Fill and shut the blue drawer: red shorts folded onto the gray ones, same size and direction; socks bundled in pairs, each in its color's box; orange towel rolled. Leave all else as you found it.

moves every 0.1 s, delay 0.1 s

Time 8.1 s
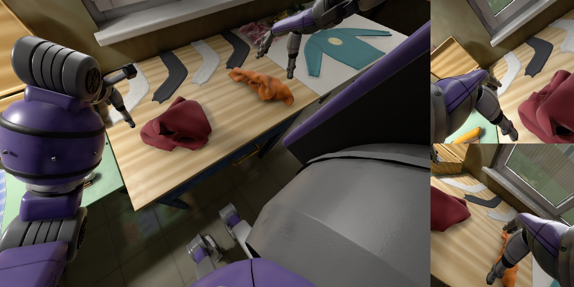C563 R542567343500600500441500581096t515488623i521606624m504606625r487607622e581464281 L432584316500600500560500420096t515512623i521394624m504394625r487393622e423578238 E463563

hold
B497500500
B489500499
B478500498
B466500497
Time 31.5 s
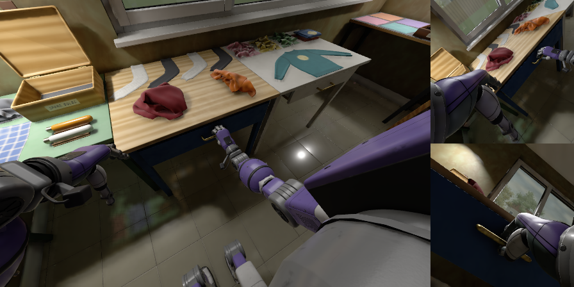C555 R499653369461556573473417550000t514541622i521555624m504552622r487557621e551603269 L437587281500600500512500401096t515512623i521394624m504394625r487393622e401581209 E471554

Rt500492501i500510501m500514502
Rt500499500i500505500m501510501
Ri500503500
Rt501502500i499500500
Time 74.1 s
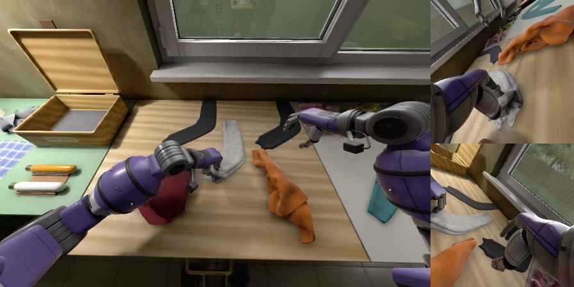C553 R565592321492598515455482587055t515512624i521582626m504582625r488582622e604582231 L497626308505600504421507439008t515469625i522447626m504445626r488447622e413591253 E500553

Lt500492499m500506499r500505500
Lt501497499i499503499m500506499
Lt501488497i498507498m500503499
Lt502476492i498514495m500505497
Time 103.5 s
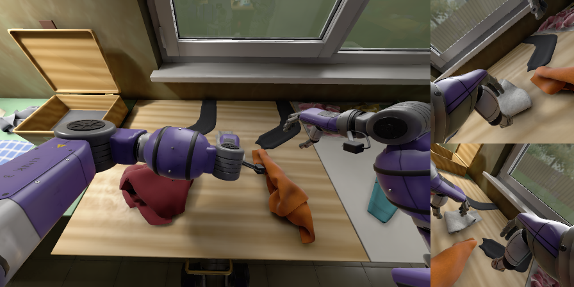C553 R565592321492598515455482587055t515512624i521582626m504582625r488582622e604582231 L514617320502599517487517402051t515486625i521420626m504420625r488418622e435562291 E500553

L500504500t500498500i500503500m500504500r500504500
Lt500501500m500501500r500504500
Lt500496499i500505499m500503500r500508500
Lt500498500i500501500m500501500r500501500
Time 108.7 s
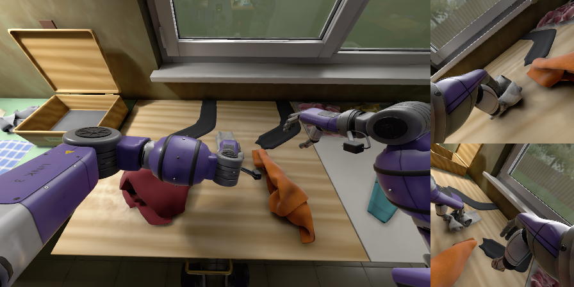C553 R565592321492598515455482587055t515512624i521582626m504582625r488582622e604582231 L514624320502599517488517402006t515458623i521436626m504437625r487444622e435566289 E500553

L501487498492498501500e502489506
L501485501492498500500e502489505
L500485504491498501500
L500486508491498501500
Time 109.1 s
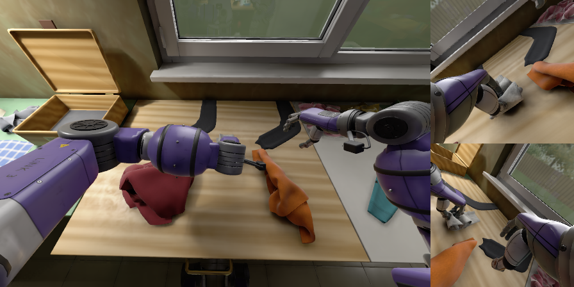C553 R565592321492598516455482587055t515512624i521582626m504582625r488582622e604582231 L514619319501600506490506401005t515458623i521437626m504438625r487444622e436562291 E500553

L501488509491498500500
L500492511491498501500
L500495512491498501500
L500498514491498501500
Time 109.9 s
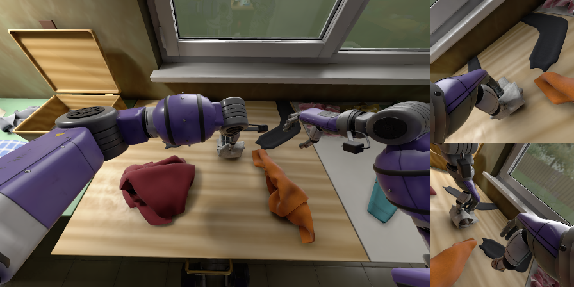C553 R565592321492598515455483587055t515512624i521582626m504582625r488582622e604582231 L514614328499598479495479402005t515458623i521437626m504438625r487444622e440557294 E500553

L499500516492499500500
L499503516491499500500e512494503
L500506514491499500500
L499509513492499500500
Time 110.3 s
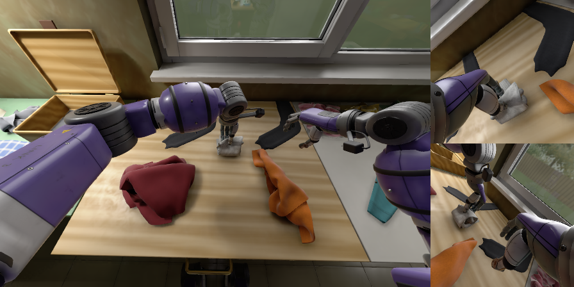C553 R565592321492598516455482587055t515512624i521582626m504582625r488582622e604582231 L514614334499594466497466406005t514458623i521438625m504438625r487444622e445555295 E500553

L500510512492499500500
L500510510493499500500
L500508507496499500500
L499505504498500500500
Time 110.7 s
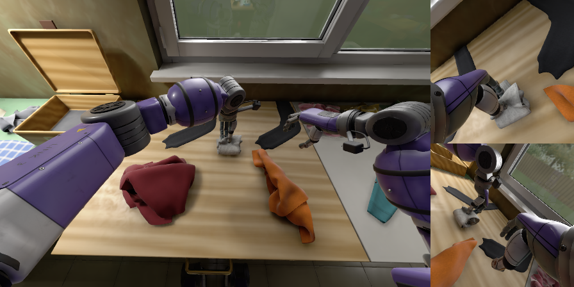C553 R565592321492598515455483588055t515512624i521582626m504582625r488582622e604582231 L514618339500589454499454411005t514458623i521438625m504438625r487444622e452555295 E500553

hold
hold
hold
L500500501t504477489i500516494m500507497r500498500
L500499502t502494496i500506497m500500499r500492500
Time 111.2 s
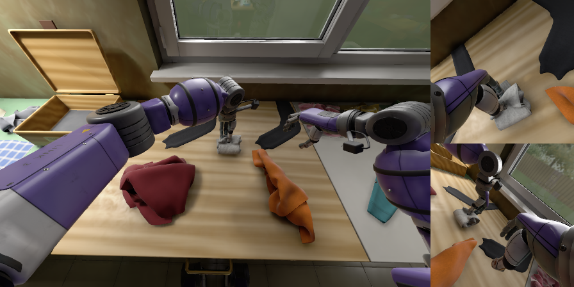C553 R565592321492598516455482587055t515512624i521582626m504582625r488582622e604582231 L514619340500588453499453412005t514458623i521438625m504438625r487444622e454555295 E500553

L500499503t501513501i500494500m500492500r500487500
L500499503t501520501i500490500m500490500r501490499
L500499503t501520502i500489501m500491501r501492499
L500499503t500513500i500494500m500496500r500495500
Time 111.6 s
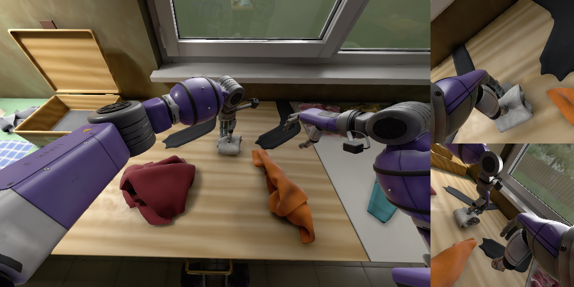C553 R565592321492598515455482587055t515512624i521582626m504582625r488582622e604582231 L514618341500588453499453412023t515469624i521432625m504431625r487432622e454555295 E500553

L500499502t500503500i500499500m500499500
Lt500499500
hold
hold
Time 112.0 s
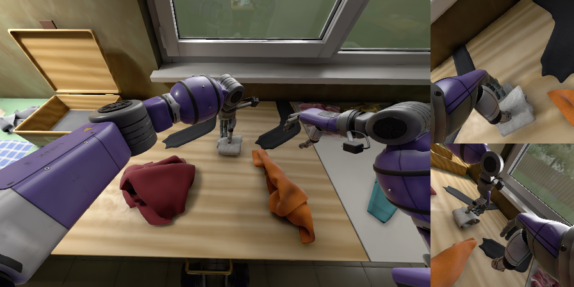C553 R565592321492598515455482587055t515512624i521582626m504582625r488582622e604582231 L514618342500588453499453412037t515480624i521428625m504427625r487427622e455555296 E500553

L500494500503500500500t500502500i500497500m500497500r500497500
L500488499507500500500t500504500i500496500m500496500r500496500
L499485499510500500500i500496500
L500485498511500500500r500498500
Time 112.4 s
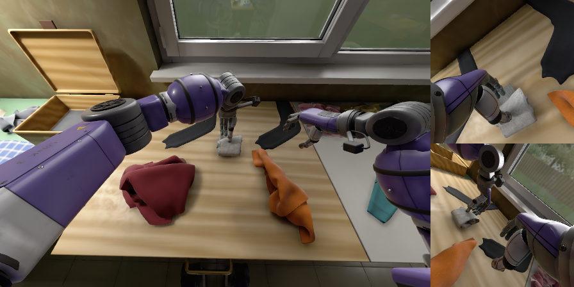C553 R565592321492598515455482587055t515512624i521582626m504582625r488582622e604582231 L514615342500591459499459409043t515482624i521424625m504424625r487424622e452554296 E500553

L500486497512500500500
L500489496512500500500
L500491495512500500500e487495501
L500493495512500500500
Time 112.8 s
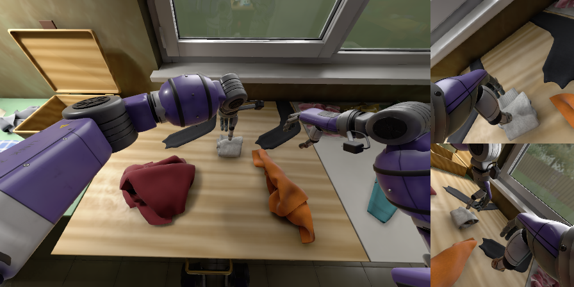C553 R565592321492598515455482587055t515512624i521582626m504582625r488582622e604582231 L514609341500597477499477403045t515483624i521423625m504423625r487423622e445552296 E500553

L500493494512500500500
L500494492512500500500
L500496491512500500500
L500497491511500500500
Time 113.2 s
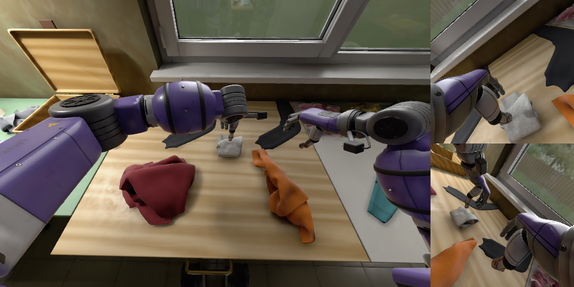C553 R565592321492598515455482587055t515512624i521582626m504582625r488582622e604582231 L514606339500600496499496400045t515483624i521423625m504423625r487423622e440551296 E500553

L500499493509500500500
L500500494507500500500
hold
hold
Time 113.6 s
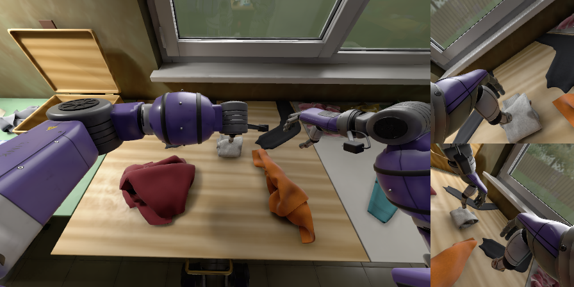C553 R565592321492598515455482587055t515512624i521582626m504582625r488582622e604582231 L514606337500600508499508400045t515483624i521423625m504423625r487423622e438553295 E500553

L500501500500500500500
hold
hold
L500503500t500503500i500498500m500497500r500498500
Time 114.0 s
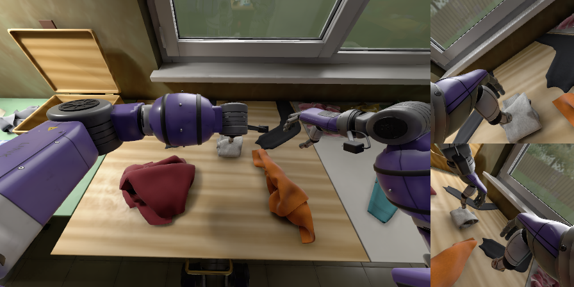C553 R565592321492598515455482587055t515512624i521582626m504582625r488582622e604582231 L514606336500600509499509400045t515483624i521423625m504423625r487423622e438553295 E500553

L500506501499499500500t500508500i500492500m500492500r500492500
L500509501498499500500t500513500i500487500m500487500r500487500
L500510502498499500500t500516500i500484500m500484500r500484500
L499511502498500500500t500516500i500483500m500483500r500486499e502501500
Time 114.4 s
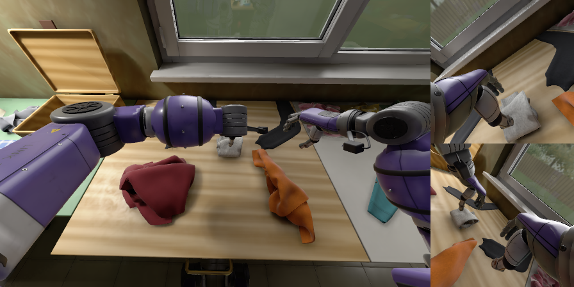C553 R565592321492598515455482587055t515512624i521582626m504582625r488582622e604582231 L514609337500600507500507400066t515493625i521412626m504412625r487412622e439554295 E500553

L499511501498500500500t500516498i500485499m500484500r500488500
L500509501498499500500
L500507501r500494500
L500503501r500496500
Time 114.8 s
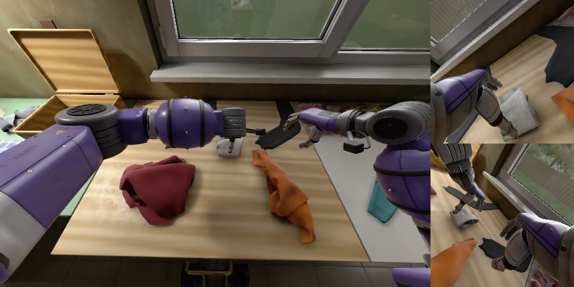C553 R565592321492598515455483587055t515512624i521582626m504582625r488582622e604582231 L514613337500600504501504400096t515511623i521396625m504394625r487397622e440556295 E500553

hold
hold
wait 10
L500508500
L500516500
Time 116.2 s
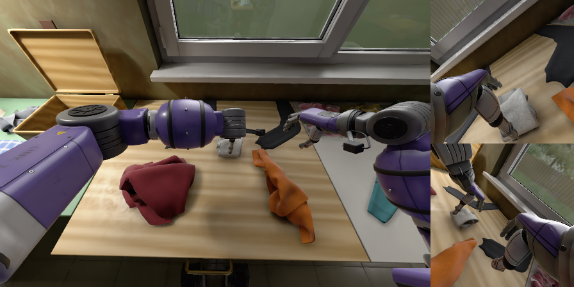C553 R565592321492598515455482587055t515512624i521582626m504582625r488582622e604582231 L513614338500600504501504400096t515512623i521396625m504394625r487394622e440556294 E500553

L500520499
L500520500
L500519500
L500517500
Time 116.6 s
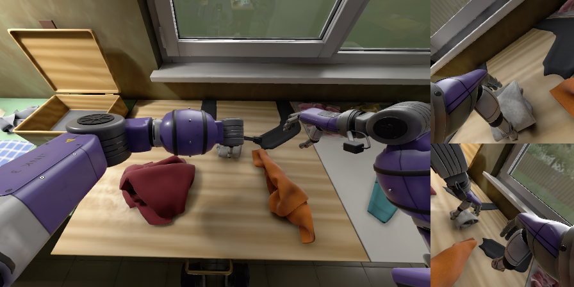C553 R565592321492598515455483588055t515512624i521582626m504582625r488582622e604582231 L513623337500600504501504400096t515512623i521396625m504394625r487394622e441560293 E500553

L500511499
Le501498501
L500501500
hold
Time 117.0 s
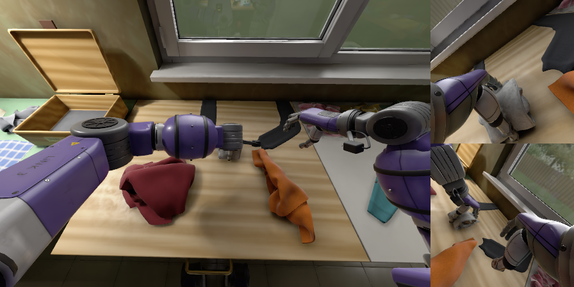C553 R565592321492598516455482587055t515512624i521582626m504582625r488582622e604582231 L513626337500600504501504400096t515513623i521396625m504394625r487394622e441562292 E500553

hold
Li500498499
Lt500499500
Li500497499
Lt500497501i500498499m500501500
Lt500487502i500505500m500506500r500506500
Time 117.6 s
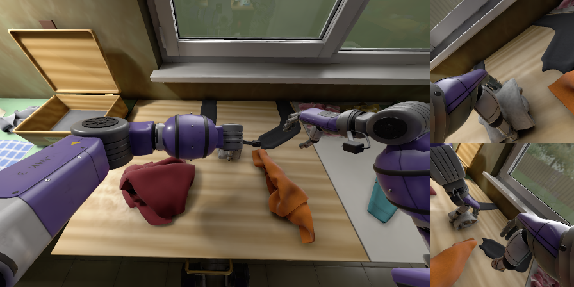C553 R565592321492598515455482587055t515512624i521582626m504582625r488582622e604582231 L514626337500600504501504400096t515512622i521396625m504394625r487394622e442562292 E500553

Lt500482502i500512501m500512500r500511500
Lt500485501i500514501m500512500r500511500
Lt500488500i500513500m500512500r500511500
Lt500488500i500512500m500512500r500511500
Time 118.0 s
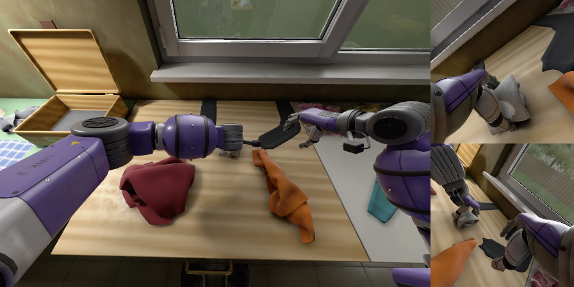C553 R565592321492598515455482587055t515512624i521582626m504582625r488582622e604582231 L514626337500600504501504400077t515497624i521407625m504405625r487404622e442562292 E500553

Lt500486500i500512500m500512500r500511500
Lt500488500i500512500m500512500r500512500
Lt500490500i500512500m500512500r500512500
Lt500491500i500505500m500511500r500512500
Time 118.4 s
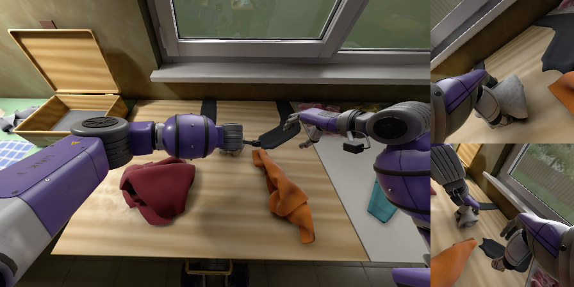C553 R565592321492598515455482587055t515512624i521582626m504582625r488582622e604582231 L514626337500600503501503400049t515485625i521422625m504420625r487418622e442562292 E500553

Lt500498500i500505500m500505500r500506500
Lt500496500m500503500r500504500
Lt501499500i500501500m500501500r500503500
Lt501494499i500503499m500503499r500506500
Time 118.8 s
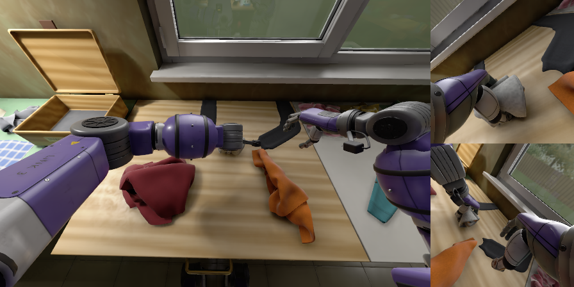C553 R565592321492598515455482587055t515512624i521582626m504582625r488582622e604582231 L514626337500600504501504400036t515481625i521429626m504429625r487429622e442562292 E500553

Lt501490498i500505499m500504499r500506500
hold
hold
Li500503500m500502500r500502500
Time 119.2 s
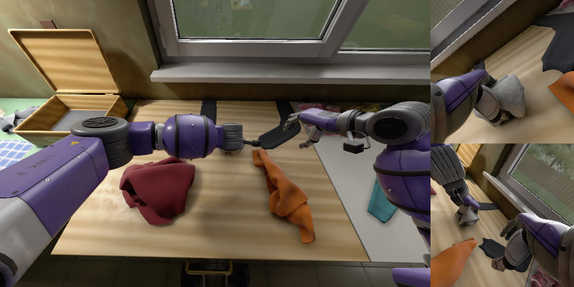C553 R565592321492598515455482587055t515512624i521582626m504582625r488582622e604582231 L513626337500600504501504400026t516474624i521433625m504433625r487435622e442562292 E500553

Lt500499500i500501500m500501500
Lt500501500r500502500
L500499500
L500490500
L500479500
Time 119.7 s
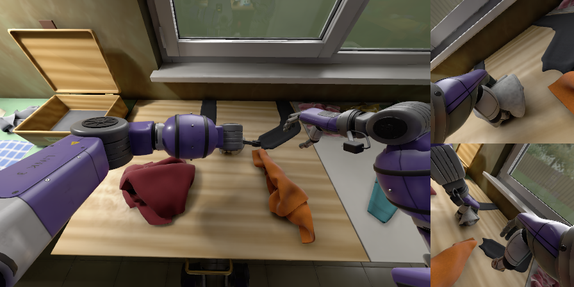C553 R565592321492598515455482587055t515512624i521582626m504582625r488582622e604582231 L513626337500600504501504400025t516474623i521433625m504434625r487437622e442562292 E500553

L500474500t499500500
L500473500t499501501
L500472501i500500501e497485505
L500475500e498485505
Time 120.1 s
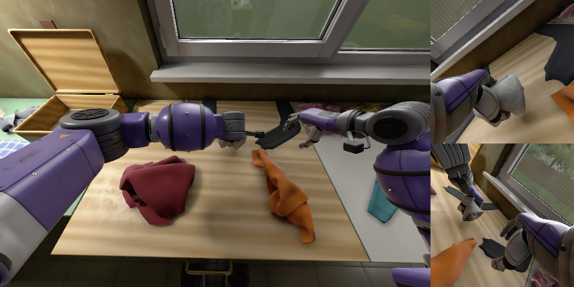C553 R565592321492598516455482587055t515512624i521582626m504582625r488582622e604582231 L513614337500600504501504400027t515475624i521433625m504434625r487438622e440558294 E500553

L500484500t500499500m500500501r500501499
Lt500498500m500501501r500502499
Li500501499
Lm500502500r500502500
Lt500498500i500502500
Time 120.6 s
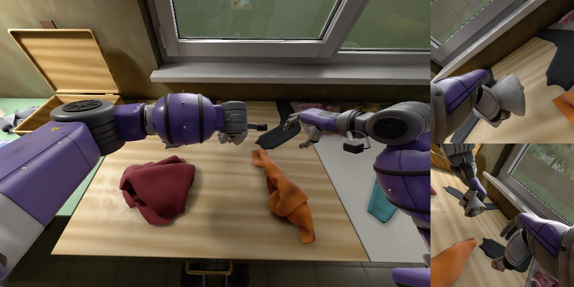C553 R565592321492598515455483587055t515512624i521582626m504582625r488582622e604582231 L513609337500600504501504400026t515475625i521433625m504435626r487439621e439554295 E500553

L500500500
Rt500497500i500502500m500502500r500502500 L498499500
R500500501500502500500 L490494500t500498500m500501500r500502500
R500500503500504500500t500498500m500502500r500502500 L480488499500501500500i500502500
R499500504499505499500 L472484498500502500500m500502500
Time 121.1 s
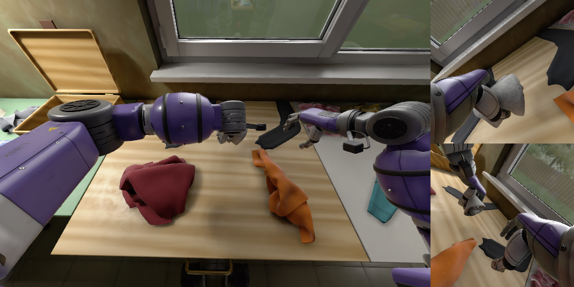C553 R565592321492598516456482588058t515510624i521583626m504583625r488584622e603583231 L511608337500600504501504400024t515474625i521434626m504436626r487440622e437553295 E500553

R499500504499506499500 L466481498499502500500t500497499e465486494
R499500504500507500500 L463481499499502500500i500502499r501502500e463484492
R500500505500507500500 L464482498500502500500e464487489
R500501505499507500500 L465484498500502500500e466488487
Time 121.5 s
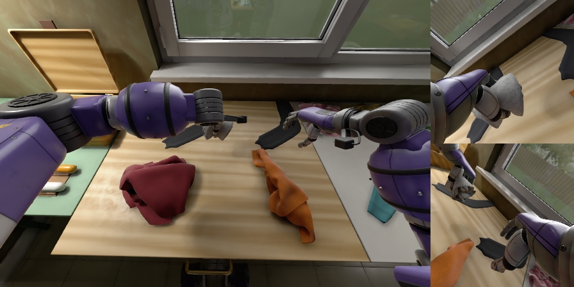C553 R565592323494599515464483592060t515509624i521584626m504584625r488585622e602584233 L498600337500600503498503400021t515473624i521436626m504437626r487442622e423548292 E500553

R499501505499507500500 L464486498500502500500r500501500
R499501505499507499500 L463487498500502500500
R500500505500507499500 L463488498499502500500
R500501505500506500500 L464490497499502500500
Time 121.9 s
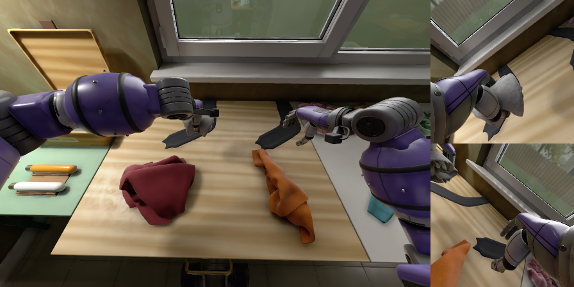C553 R565593325496599515474485595060t515509624i521584626m504584625r488585622e600585236 L482594336501600504495504400021t515473624i521436625m504437626r488443622e408543285 E500553

R499502506499506500500 L464492497500502500500
R499502506499507499500 L464495498500502500500e473490476
R499501506499507499500 L464497497499502500500
R500501505499508500500 L463498497500502501500
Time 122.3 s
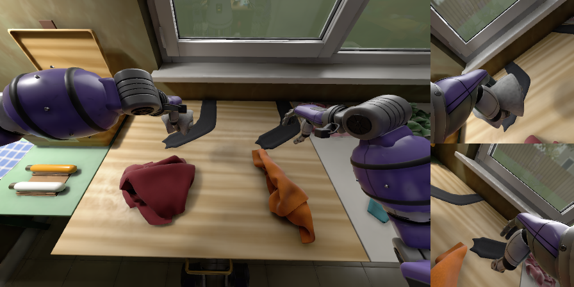C553 R565593328498599514483486598060t515509624i521584626m504584625r488585622e598586239 L466590335501600504491504400021t515473624i521436625m504437626r488443622e395540275 E500553

R500502506499509500500 L461500496500502500500
R499502506499510500500 L460502494500502500500
R499502506499510500500 L459503492500502500500
R499503507499510500500 L457503490499502500500
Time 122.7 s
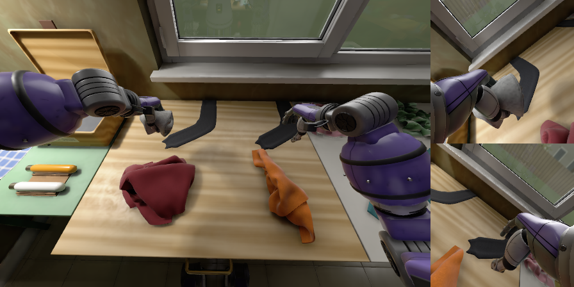C553 R565594330499599512497488599060t515509624i521584626m504584625r488585622e595588242 L449590333501600504488504401021t515473624i521436625m504437626r488443622e384538263 E500553

R499504506499510500500 L458503489499503500500
R500504507499510500500 L458504487500503500500
R499504507498509500500 L459506486
R499504507498510500500 L461506485500502500500
